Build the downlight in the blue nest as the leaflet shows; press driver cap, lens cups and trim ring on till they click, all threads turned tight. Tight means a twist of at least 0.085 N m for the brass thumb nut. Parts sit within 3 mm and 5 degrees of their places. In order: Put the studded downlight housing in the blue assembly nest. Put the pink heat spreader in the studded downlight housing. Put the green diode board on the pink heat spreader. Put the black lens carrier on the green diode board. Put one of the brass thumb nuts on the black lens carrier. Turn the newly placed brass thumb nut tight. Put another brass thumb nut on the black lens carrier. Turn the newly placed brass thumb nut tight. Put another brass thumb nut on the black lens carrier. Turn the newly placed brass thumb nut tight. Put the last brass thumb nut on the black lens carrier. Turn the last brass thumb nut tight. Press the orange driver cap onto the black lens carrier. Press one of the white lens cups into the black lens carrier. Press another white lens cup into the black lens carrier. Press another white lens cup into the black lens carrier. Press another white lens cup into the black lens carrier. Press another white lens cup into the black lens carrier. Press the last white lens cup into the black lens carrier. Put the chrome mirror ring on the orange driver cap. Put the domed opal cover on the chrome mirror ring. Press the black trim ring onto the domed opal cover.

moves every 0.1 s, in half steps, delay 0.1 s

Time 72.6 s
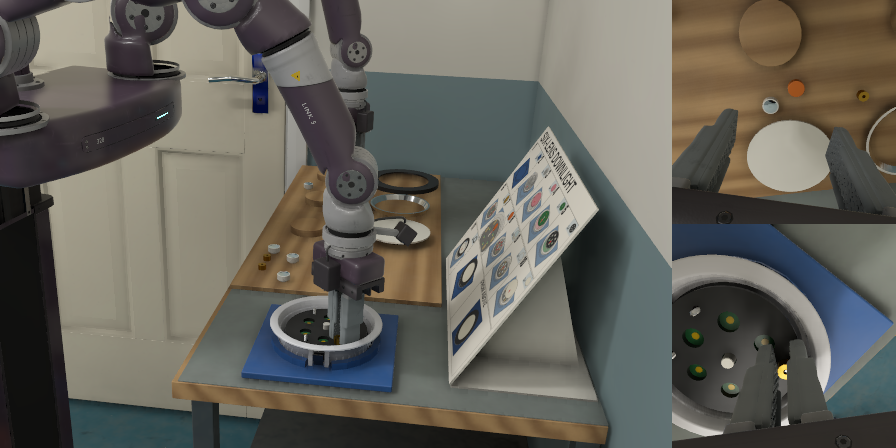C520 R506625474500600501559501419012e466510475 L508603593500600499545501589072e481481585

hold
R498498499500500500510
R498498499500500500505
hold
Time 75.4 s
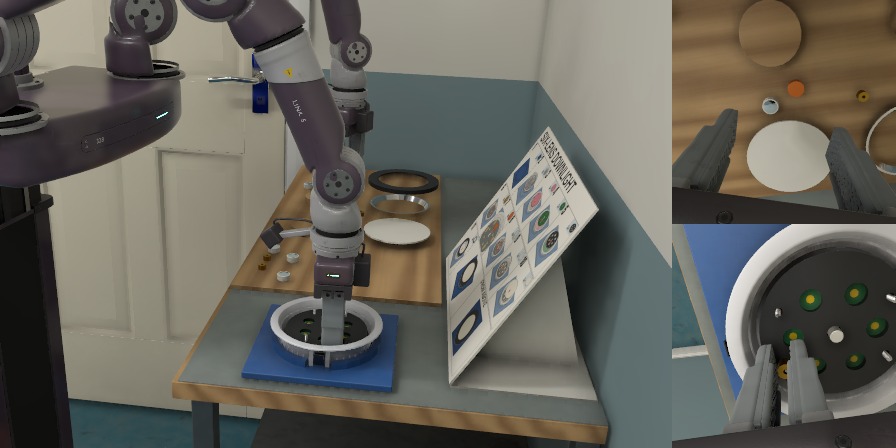C520 R502625473499600499529501596013e465509475 L508603593500600499545501589072e481481585

R505500508501618498500
R506500506501616498500
R507500504501618498500
R506500501503620499500
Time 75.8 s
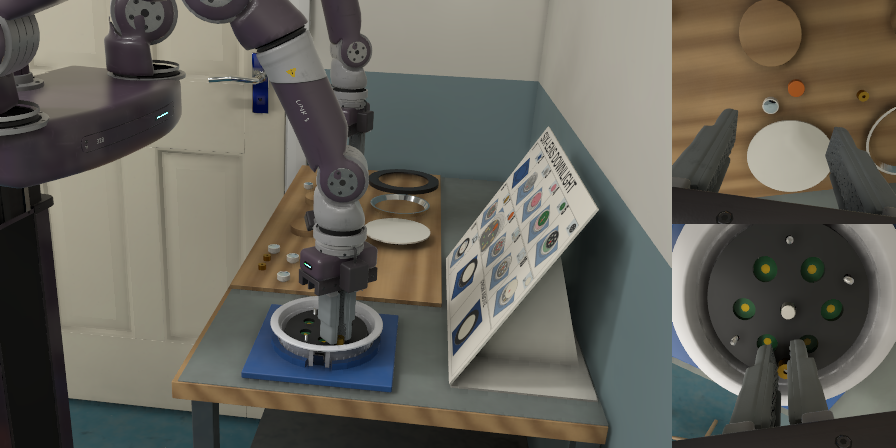C520 R503625475499600499593501537013e466509476 L508603593500600499545501589072e481481585

R506498499503618499500
R507500497501618498500
R506500494500620500500
R506498494500610500510
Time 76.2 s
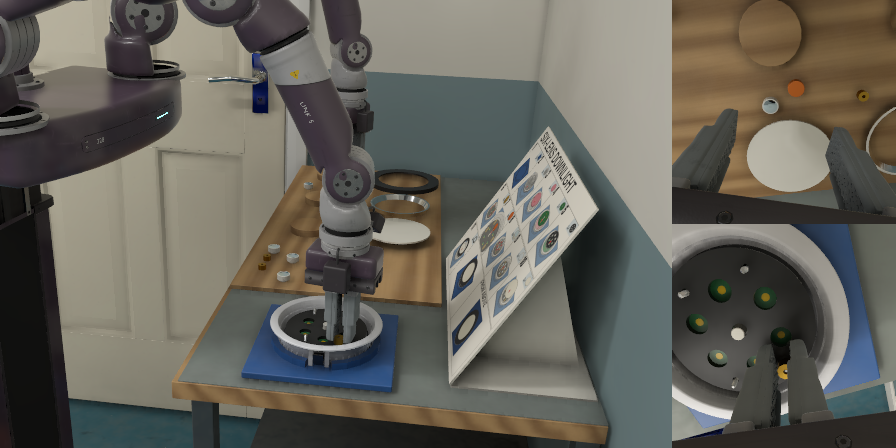C520 R505625475499600501587501450013e466510475 L508603593500600499545501589072e481481585

R502498497500568500504
R499498497498516499500
R494500499498454499500
R491498504500406500500
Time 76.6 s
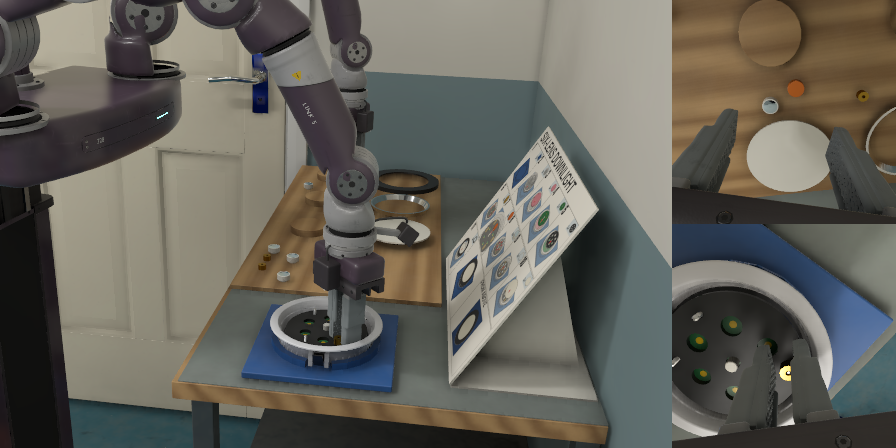C520 R506625474499600500564501423017e466510475 L508603593500600499545501589072e481481585

R491498504500386500500
R490498501501384498500
R488498500501384498500
R489498498500382500500
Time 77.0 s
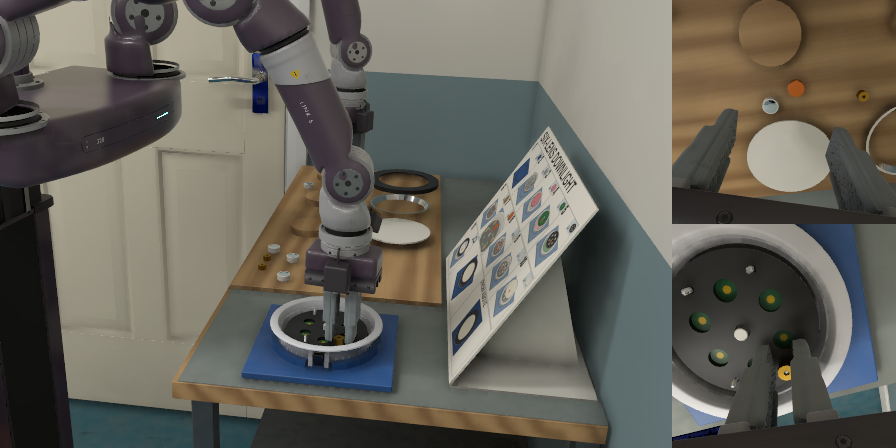C520 R504625475500600500600500497017e466509476 L508603593500600499545501589072e481481585

R490498496500384500500
R490498494500386500500
R491498492498384499500
R494498491498386499500
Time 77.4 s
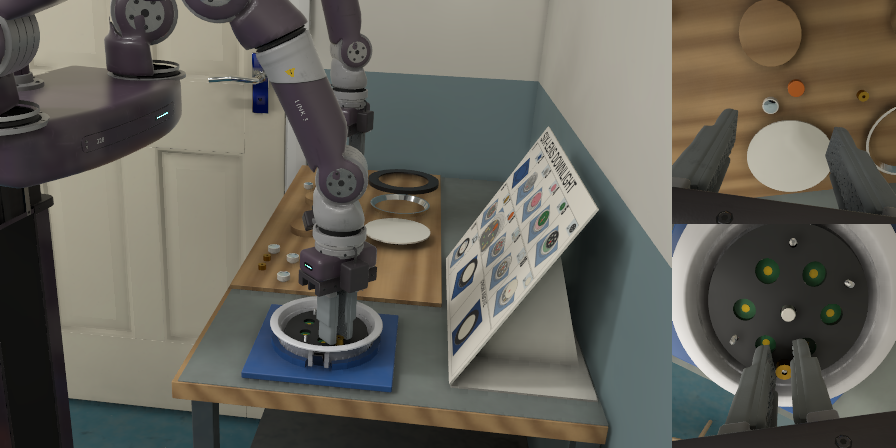C520 R502625474500600500567500574017e465509475 L508603593500600499545501589072e481481585

R495498492499392502500
R496498491499406502500
R497500493500432500500
R498500496500454500490
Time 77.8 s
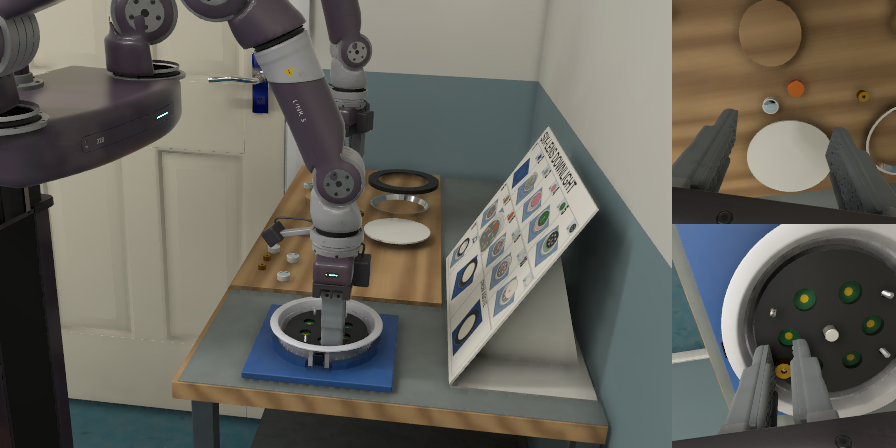C520 R502625473500600499498501600017e465508475 L508603593500600499545501589072e481481585

R498498496500476500500
hold
hold
R498498499500508500500
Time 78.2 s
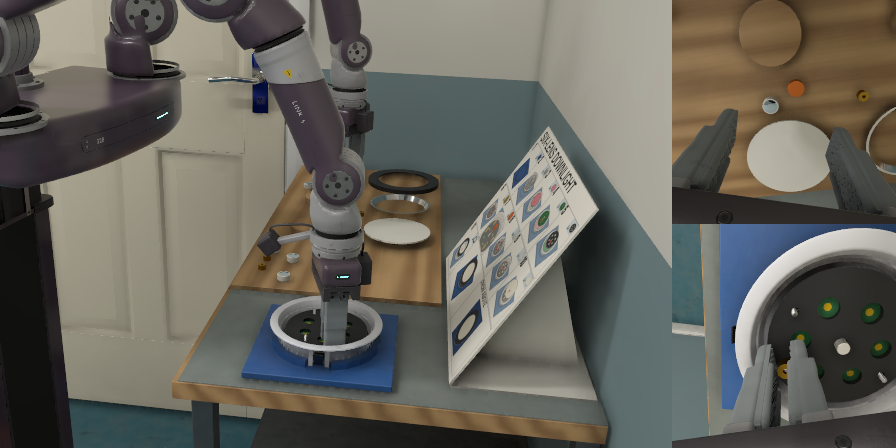C520 R502625472500600500482500598013e465509474 L508603593500600499545501589072e481481585

R498498503500550500500
R499498506500594500500
R500498507500614500500
R502498508501618498500
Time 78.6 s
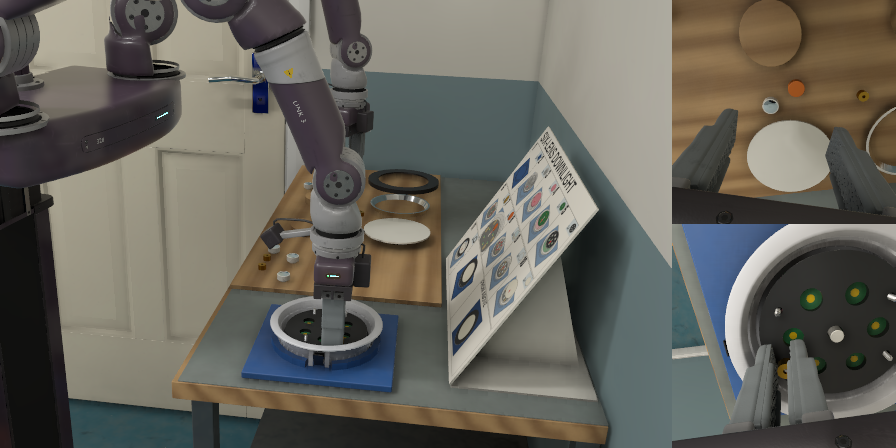C520 R502625473499600499529501596013e465509475 L508603593500600499545501589072e481481585

R503498507501618498500
R504498505500618500500
R507498504500620500500
R508498503501620498500
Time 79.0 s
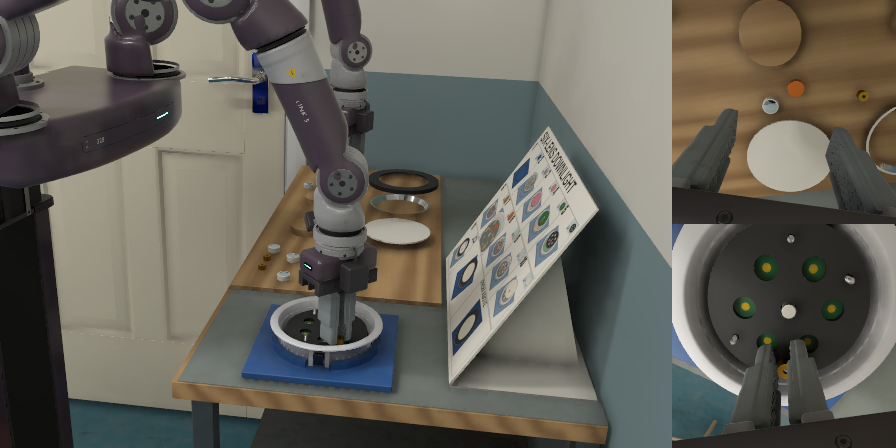C520 R503625475499600500593501537013e466510476 L508603593500600499545501589072e481481585

R507498500501618498500
R507498497501618498500
R506498494501620498500
R504498493500610500500
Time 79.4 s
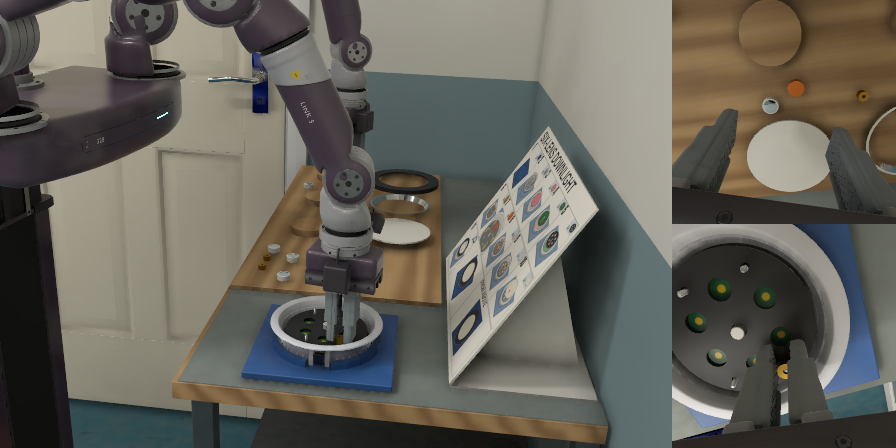C520 R505626475499600500587501451013e466510476 L508603593500600499545501589072e481481585

R503498495500570500500
hold
hold
hold
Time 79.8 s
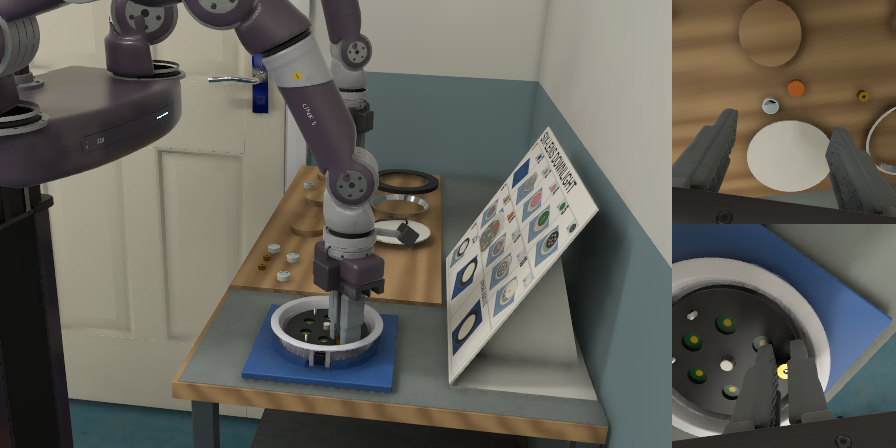C520 R506626474499600501559501419013e467511475 L508603593500600499545501589072e481481585

R496498500500500500510
R496496500500500500504
hold
R498498499
